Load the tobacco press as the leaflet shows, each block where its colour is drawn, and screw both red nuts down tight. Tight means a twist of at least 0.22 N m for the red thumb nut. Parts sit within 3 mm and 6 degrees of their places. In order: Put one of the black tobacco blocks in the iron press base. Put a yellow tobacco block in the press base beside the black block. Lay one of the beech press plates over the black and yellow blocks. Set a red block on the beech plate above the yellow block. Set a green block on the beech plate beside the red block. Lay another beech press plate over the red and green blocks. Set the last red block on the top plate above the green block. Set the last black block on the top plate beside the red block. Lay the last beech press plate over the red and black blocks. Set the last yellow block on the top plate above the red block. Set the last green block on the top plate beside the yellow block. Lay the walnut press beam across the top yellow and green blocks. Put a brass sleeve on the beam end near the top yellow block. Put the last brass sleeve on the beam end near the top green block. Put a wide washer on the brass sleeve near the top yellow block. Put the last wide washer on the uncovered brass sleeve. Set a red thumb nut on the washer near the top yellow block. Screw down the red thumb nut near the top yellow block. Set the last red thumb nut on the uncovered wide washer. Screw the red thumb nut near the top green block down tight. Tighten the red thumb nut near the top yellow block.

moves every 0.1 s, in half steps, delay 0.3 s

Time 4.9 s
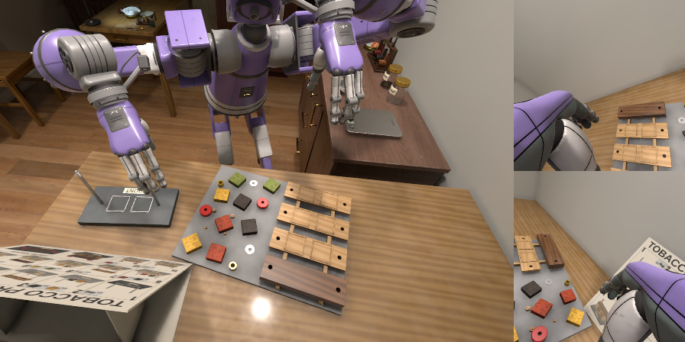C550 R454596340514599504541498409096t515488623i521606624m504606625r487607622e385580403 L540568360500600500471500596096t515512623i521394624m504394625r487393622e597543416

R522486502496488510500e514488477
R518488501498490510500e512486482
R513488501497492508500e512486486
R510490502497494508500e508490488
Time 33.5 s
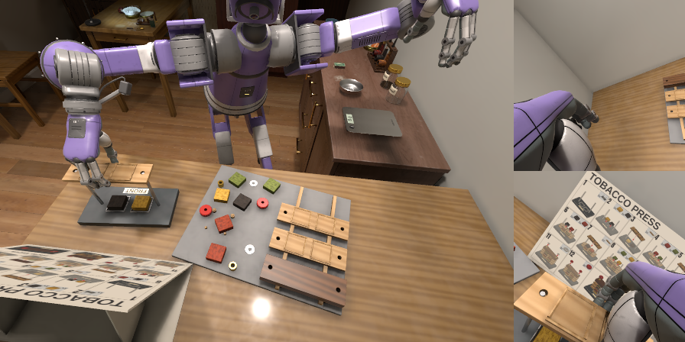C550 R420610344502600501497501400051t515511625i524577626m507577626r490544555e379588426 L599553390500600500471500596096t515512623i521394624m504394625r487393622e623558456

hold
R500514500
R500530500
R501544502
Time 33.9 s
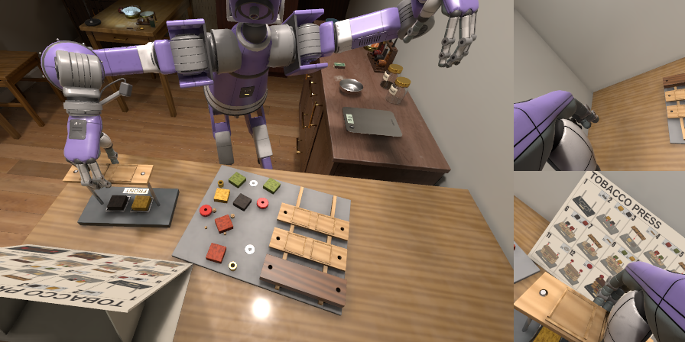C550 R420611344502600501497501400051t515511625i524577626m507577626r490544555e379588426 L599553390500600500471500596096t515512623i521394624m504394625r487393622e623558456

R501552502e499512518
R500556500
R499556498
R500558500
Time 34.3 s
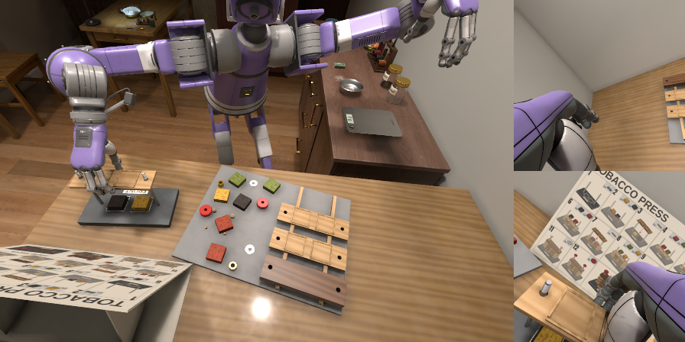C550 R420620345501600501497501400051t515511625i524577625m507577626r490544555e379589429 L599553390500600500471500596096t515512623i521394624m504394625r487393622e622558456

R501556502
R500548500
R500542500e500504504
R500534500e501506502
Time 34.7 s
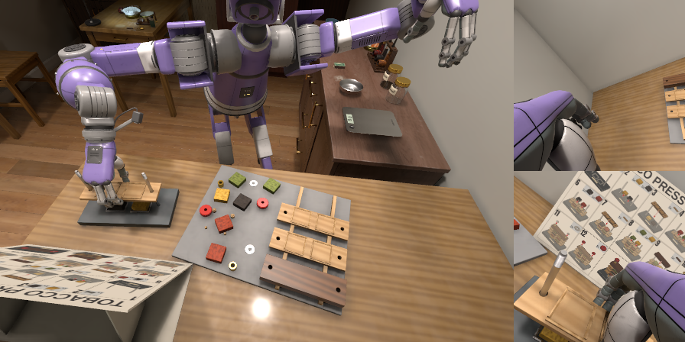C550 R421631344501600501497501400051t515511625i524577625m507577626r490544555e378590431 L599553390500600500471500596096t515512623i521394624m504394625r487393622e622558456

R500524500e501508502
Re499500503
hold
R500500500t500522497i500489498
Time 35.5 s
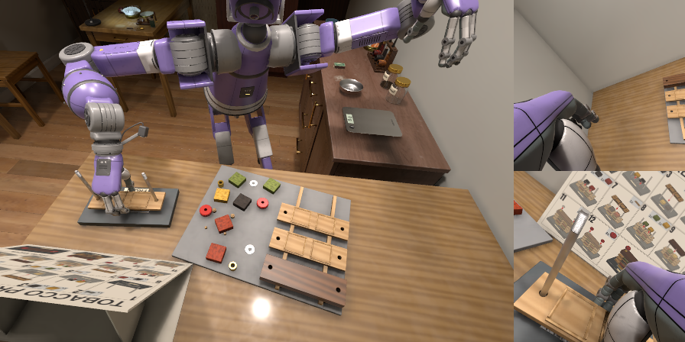C550 R421640344502600501497501400051t515511625i524576625m507577626r490544555e378590432 L599553390500600500471500596096t515512623i521394624m504394625r487393622e622558456

Ri499502500
R500498500t500499500i500502500m500502500
R500496500t500498500i500502500m500502500
R500494500t500495500i500506500m500507500r500499502
R500486500t501496500i500506500r500498506
R500472500t501500500r500497506
R500446500t500503500r500498507
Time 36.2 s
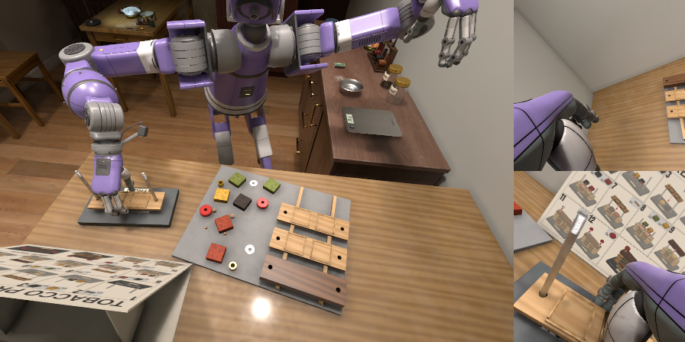C550 R420639344502600501497501400056t515509625i524579626m507580626r490544555e378590432 L599553390500600500471500596096t515512623i521394624m504394625r487393622e622558456

R500420500r500499505e502502488
R500404500e499498483
R502398499r500500502e500492474
R515402494e505484450
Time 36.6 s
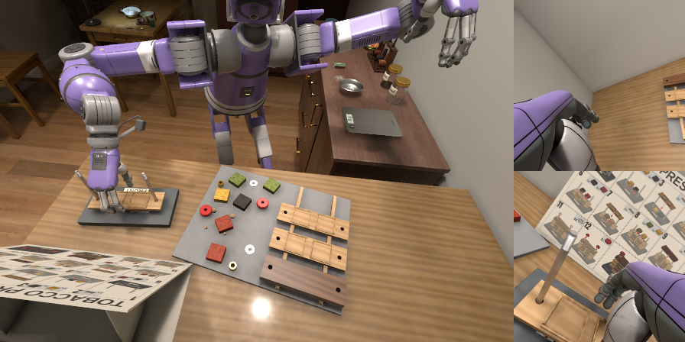C550 R420633344502600501497501400064t515506625i524585626m507586626r490541562e378590431 L599553390500600500471500596096t515512623i521394624m504394625r487393622e622558456

R532408483500504500500
R559444469500506500500
R582474457500508500500
R592496451501508502500
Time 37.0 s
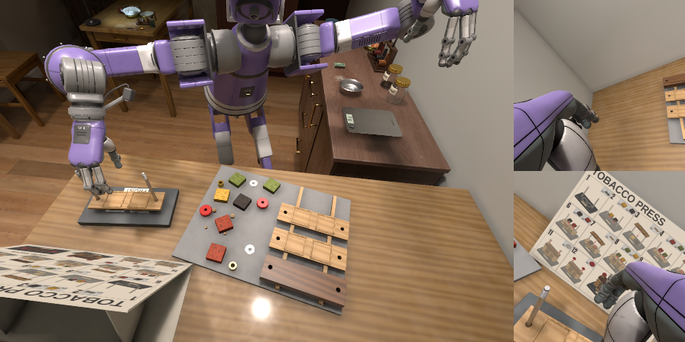C550 R422611344502600500497500400062t515508625i524585626m507586626r490540566e379588425 L598552391500600500471500596096t515512623i521394624m504394625r487393622e622558456

R594506450501508502500
R591518454500508500500
R589528454498510501500
R584542457498510501500
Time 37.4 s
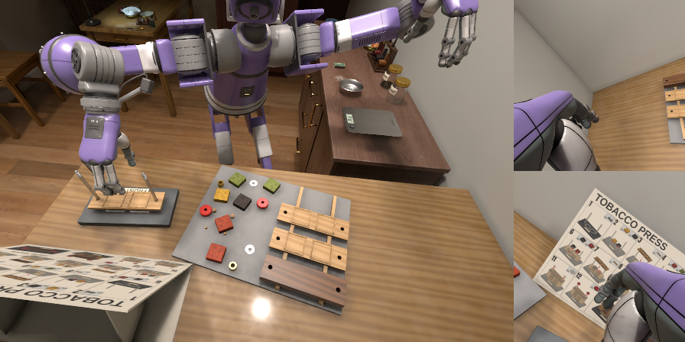C550 R437604336501600501491501400062t515508625i524585626m507586626r490540566e384579406 L599553390500600500471500596096t515512623i521394624m504394625r487393622e623558456

R578552459498508501500e554490432
R573562461500508500500e556494438
R569566463499508498500e562504440
R568568465497508499500e561512444
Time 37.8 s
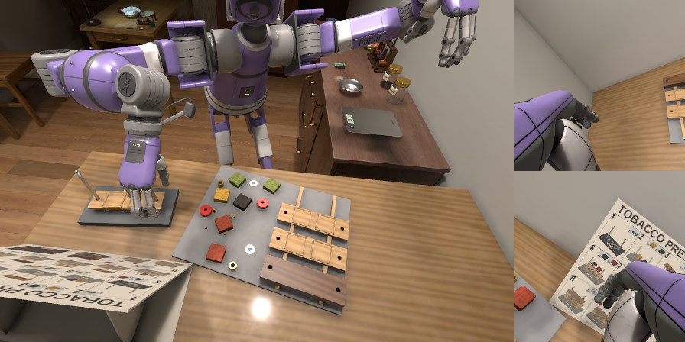C550 R457610326500600501484501401062t515508625i524585626m507586626r490540566e395574387 L599553390500600500471500596096t515512623i521394624m504394625r487393622e622558456

R570572465498508501500e568516446
R564568467498508501500e565516454
R553564472500506500500
R534552482
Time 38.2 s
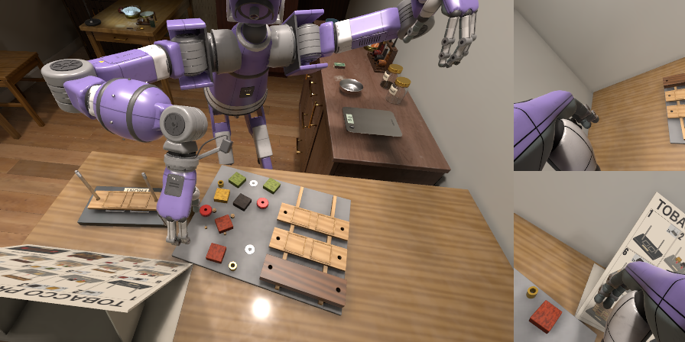C550 R472624318500600501478501402062t515508625i524585626m507586626r490540566e408574374 L599553390500600500471500596096t515512623i521394624m504394625r487393622e622558456

R513540495
R502522499
hold
hold
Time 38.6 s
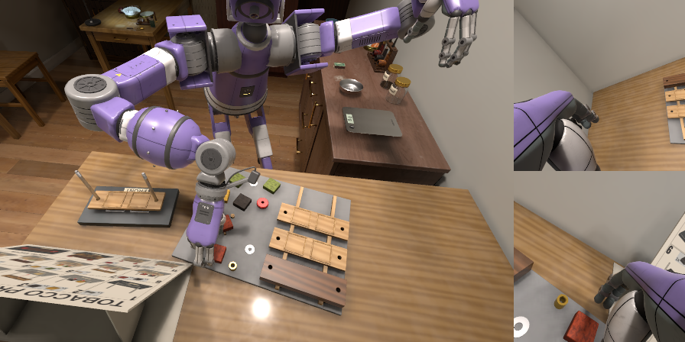C550 R484638312500600501474501403062t515508625i524585626m507586626r490540566e421579365 L599553390500600500471500596096t515512623i521394624m504394625r487393622e623558456

hold
R500500500498502501500t500504500i500496500m500495500
R500502500
R500512500500500500500t500504500i500496500m500495500
R498520501t500504500i500495500m500494500
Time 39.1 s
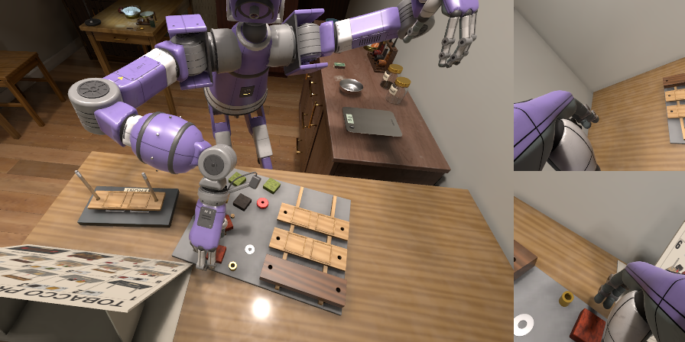C550 R484640312500600500474500403062t515508625i524585626m507586626r490540566e421580365 L599553390500600500471500596096t515512623i521394624m504394625r487393622e623558456

R498520501t500504500i500495500m500494500
R500516500i500495500m500494500
Rt500504500i500494500m500494500
R500504500t500504500i500494500m500494500
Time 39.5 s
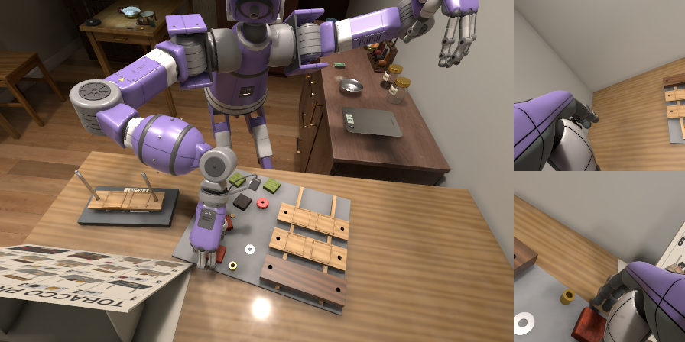C550 R484642312500600500474500404053t515512625i524580626m507580626r490540566e421581365 L599553390500600500471500596096t515512623i521394624m504394625r487393622e623558456

Rt500504500i500494500m500494500
Rt500505500i500494500m500494500
Rt500500499i500494500m500499500
Rt500505499i500498499m499497498
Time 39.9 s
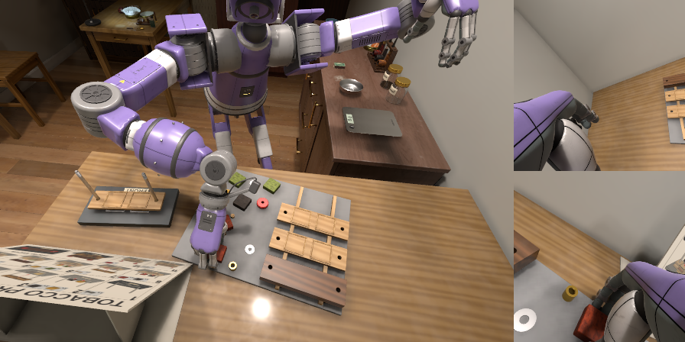C550 R484645312500600500474500404039t515517625i524572626m507571626r490540566e421582365 L599553390500600500471500596096t515512623i521394624m504394625r487393622e623558456

Rt501513498i499496499m499495498r500500498
R500498500t502520496i499494498m499492497r500500497
R500482500t502520496i499492498
R495464504t501519496i499490498m500490497r500500497
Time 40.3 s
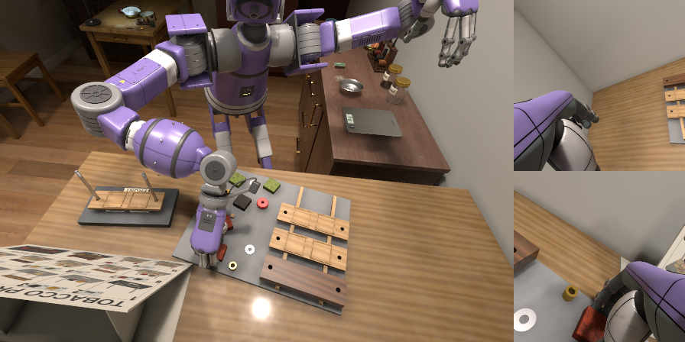C550 R484645312500600500474500404037t515516624i524569626m507569626r490540566e421582365 L599553390500600500471500596096t515512623i521394624m504394625r487393622e623558456

R476444514500496500500r500500497
R454428525500494500500e445464534
R441422535500492500500r500500497
R435422542500490500500
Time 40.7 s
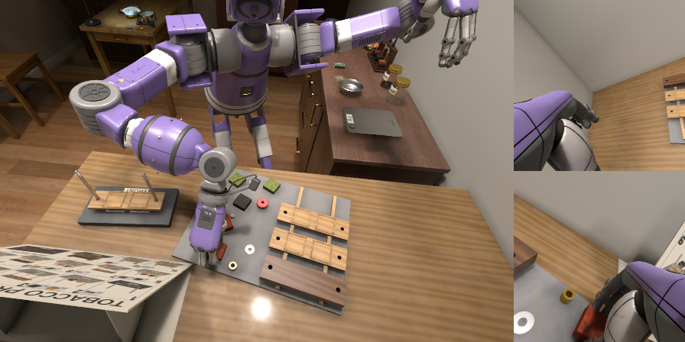C550 R483641312500600500474500403035t515519624i524570626m506569625r490540563e421581366 L599553390500600500471500596096t515512623i521394624m504394625r487393622e623558456

R431426543502490499500
R429426542502490499500r500501498
R427428543501488502500
R424432547501488502500
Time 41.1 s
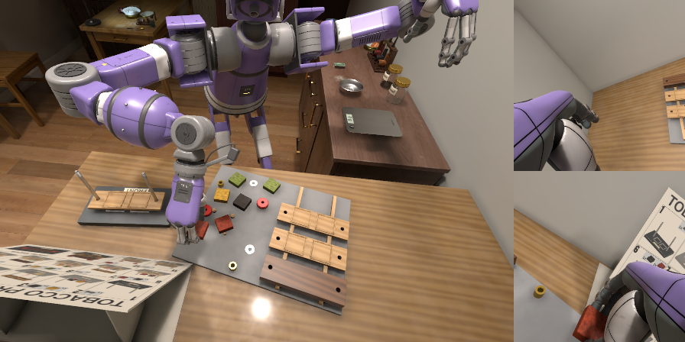C550 R470623320500600499481499402035t515519624i524569626m506569626r490540559e403574378 L599553390500600500471500596096t515512623i521394624m504394625r487393622e623557457

R417442550502490499500r500501499
R411456552502490499500
R408474555501488502500e450538594
R408496555501490502500m500491497r500501499e456546598
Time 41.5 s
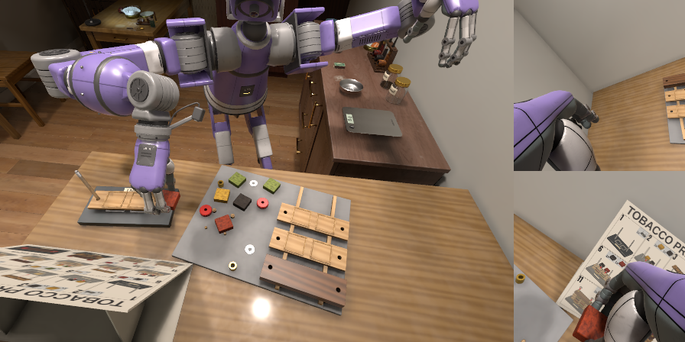C550 R454608330500600499489499401035t515519624i524569626m506569626r490541557e390575394 L599553390500600500471500596096t515512623i521394624m504394625r487393622e623557457

R422534547502492499500e468550595 Le498500496
R447568533502494499500
R472594516
R490608506
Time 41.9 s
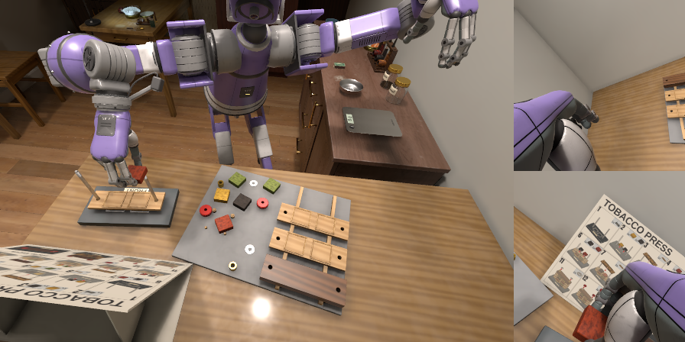C550 R436604340500600499496499400035t515519624i524569626m506569626r490542556e382581410 L599553390500600500471500596096t515512623i521394624m504394625r487393622e622558456

R498600501
R500582500e499508513
R500556500e499506507
R502538499e502504499
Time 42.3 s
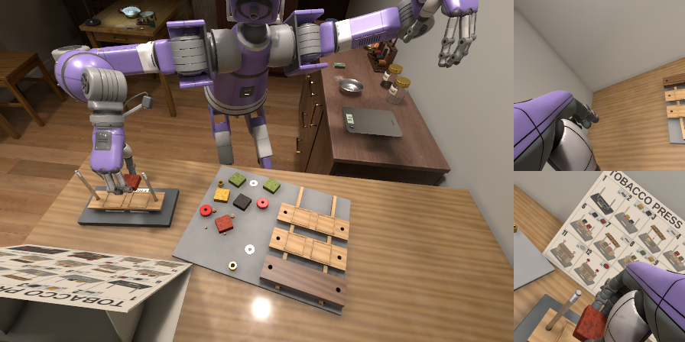C550 R429622345500600500498500400035t515519624i524569626m507569626r490543556e379587424 L599553390500600500471500596096t515512623i521394624m504394625r487393622e623558456

R500520500
hold
hold
hold
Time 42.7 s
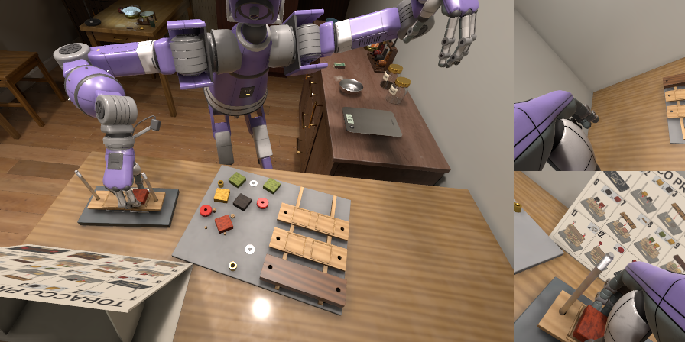C550 R429636345500600500498500400035t515519624i524569626m507569626r490543556e379588426 L599553390500600500471500596096t515512623i521394624m504394625r487393622e623558456

R499500498t500509499i499495499m500495499
R498500496500498500500t500501500i500500501m500499500
Rt500499500i500501500m500501500
R499498498t500499500i500502500m500502500
R500496500t500499500i500502500m500503500
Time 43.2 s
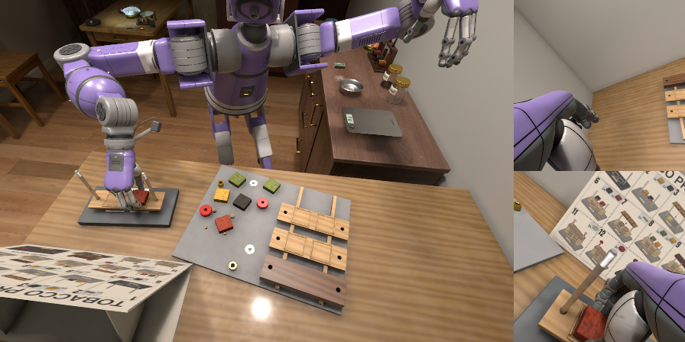C550 R429636345500600500498500400035t515519624i524569626m507569626r490543556e379588426 L599553390500600500471500596096t515512623i521394624m504394625r487393622e623558456

R500494500t500498500i500503500m500503500
R500484500t500493500i500510500m500510500r500499504
R500468500i500511499m500511499r500499505
R500442500t500496500r500499505
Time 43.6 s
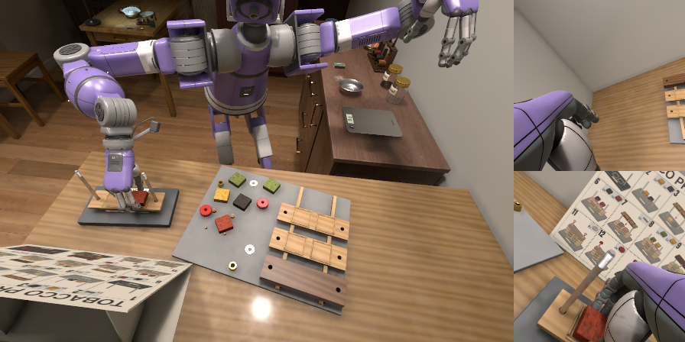C550 R429636344500600500499500400040t515517624i524571626m507571626r490543556e379588426 L599553390500600500471500596096t515512623i521394624m504394625r487393622e623558456

R502416499r500499505
R502398499i500501500r500499505
R509396501501498502500r500499504
R539412499501490502500r500499503
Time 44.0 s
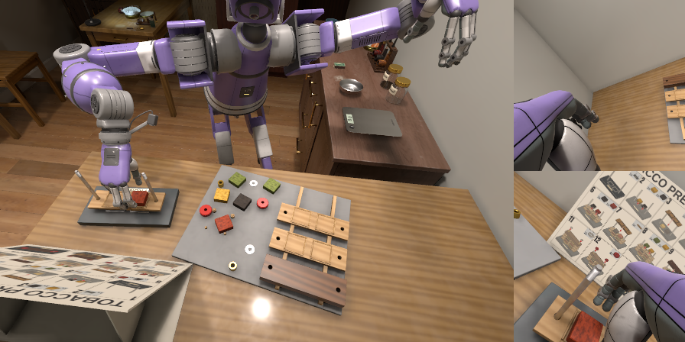C550 R429626344500600500499500400057t515511625i524582625m507582625r490542561e379587425 L599553390500600500471500596096t515512623i521394624m504394625r487393622e623558456

R570440497501482502500
R594468498501476502500
R606494500500472500500
R607510501500472500500
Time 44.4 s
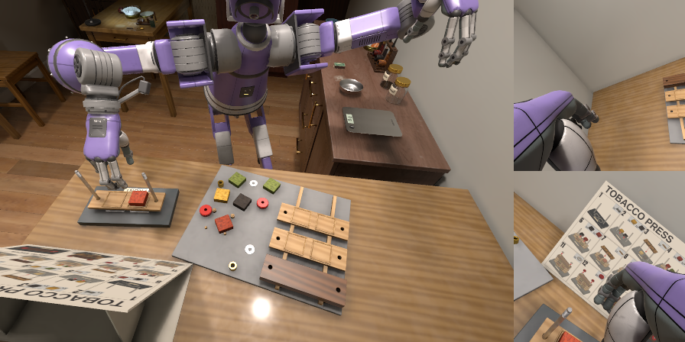C550 R434606344500600500504500400057t515511624i524583625m507583625r490540566e381582414 L598553390500600500471500596096t515512623i521394624m504394625r487393622e623558456

R609520507498470501500
R607530512498470501500e535474438 Le499500498
R602536516500472500500
R596540519500472500500
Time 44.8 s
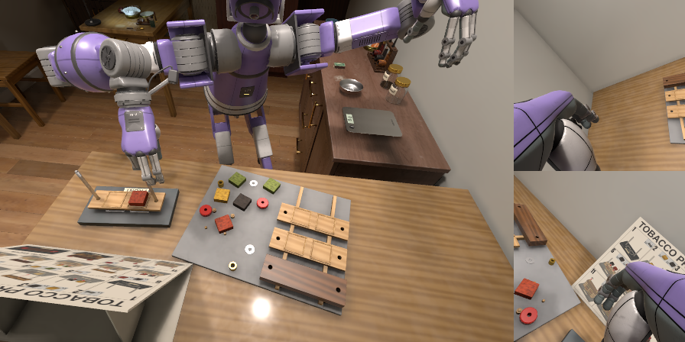C550 R454604344499600500521500402057t515511624i524583625m507583625r490540566e385578403 L599553390500600500471500596096t515512623i521394624m504394625r487393622e623558456

R593546522500472500500
R594548524498472501500
R596550528498470501500e561492438
R593548531500472500500e566496440
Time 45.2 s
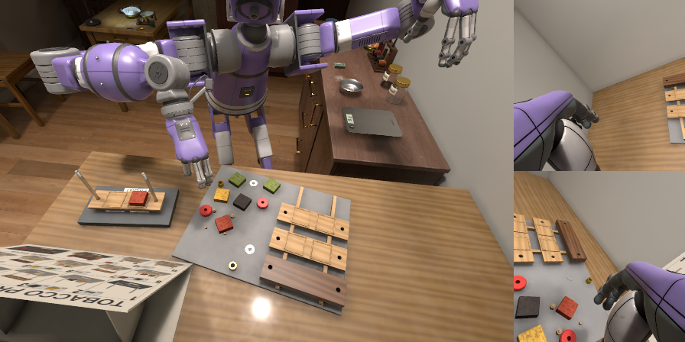C550 R476612347497600499542500409057t515511624i524583625m507583625r490540566e394573389 L599553390500600500471500596096t515512623i521394624m504394625r487393622e622558456

R590544534500472500500e571504442
R590546541498472501500e576510443
R587548542498472501500e579518450
R583548544499474498500e578520457
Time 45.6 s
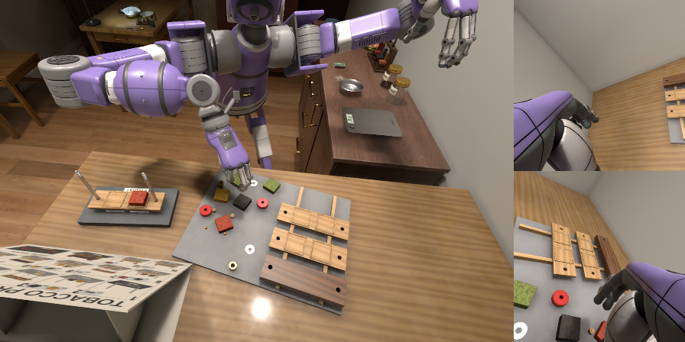C550 R499624354496600498563501422057t515511624i524583625m507583625r490540566e411572372 L599553390500600500471500596096t515512623i521394624m504394625r487393622e622558456

R570546538499476498500
R546544527500484500500
R519538509500494500500
R505522502
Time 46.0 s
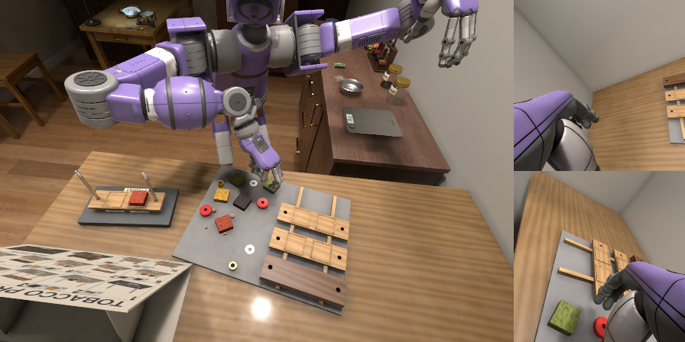C550 R515633362496600496575500434057t515511624i524583625m507583625r490540566e424575364 L599553390500600500471500596096t515512623i521394624m504394625r487393622e622558456

hold
hold
hold
R500510500t500505500i500495500m499495500
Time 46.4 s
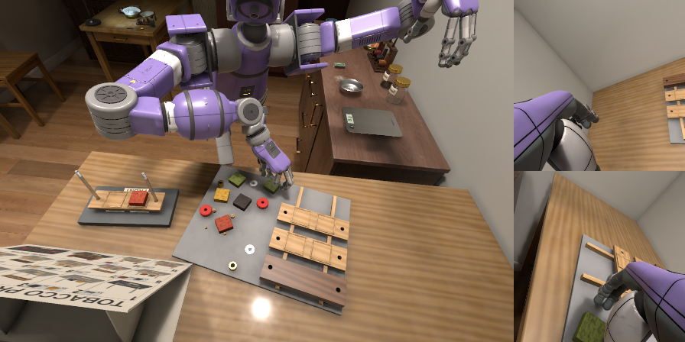C550 R521640366497600496580500440057t515511624i524583625m507583625r490540566e431580361 L599553390500600500471500596096t515512623i521394624m504394625r487393622e623558456

R497522499
R497522499i500495500
R500516500t500504500i500495500m500496500
R500510500t500504500i500495500m500496500
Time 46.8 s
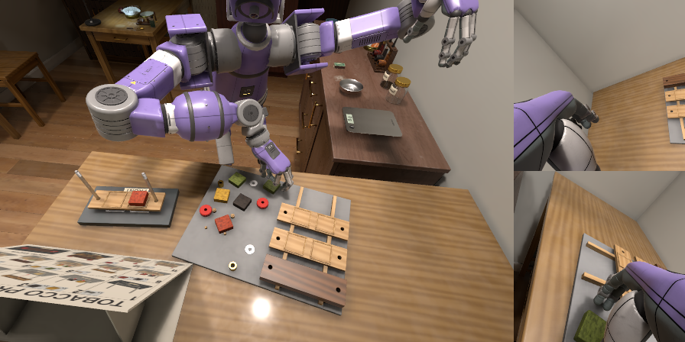C550 R521642366497600496580500440053t515513625i524580626m506581625r490540566e431581361 L599553390500600500471500596096t515512623i521394624m504394625r487393622e623558456

Rt500504500i500495500m500496500
Rt500504500i500495500m500496500
Rt500504500i500495500m500496500
Rt500505500i500497500m500496500
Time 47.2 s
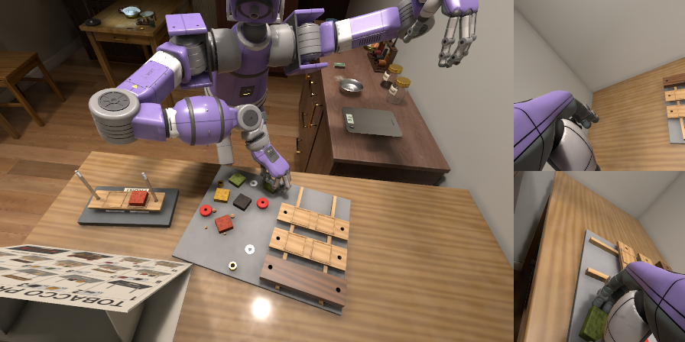C550 R521645366497600496580500440042t515518625i524574626m506575625r490540566e431583361 L599553390500600500471500596096t515512623i521394624m504394625r487393622e623558456

R500496500t501500500i500500499m500496501
R500484500t501505499i499497499m500499500
R495468498t501512498i499493499m500496499r500500497
R471452488500508500500t501519496i499490499m500494497e466464512
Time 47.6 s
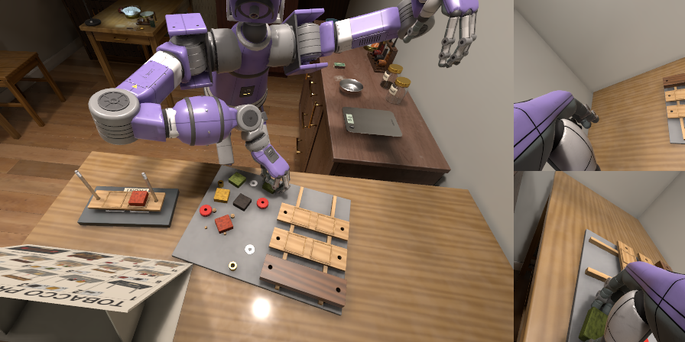C550 R521645366497600496580500440037t515519625i524571626m506572626r490540566e431583361 L599553390500600500471500596096t515512623i521394624m504394625r487393622e623558456

R447444476500516500500t501519496i499490498m500493497r500500497e443462524
R426444468500520500500t501519496i499489498m500492497r500500497e429468538
R416446463500522500500r500500497e415476546
R411448463500524500500r500500497e419482555 Le502500504
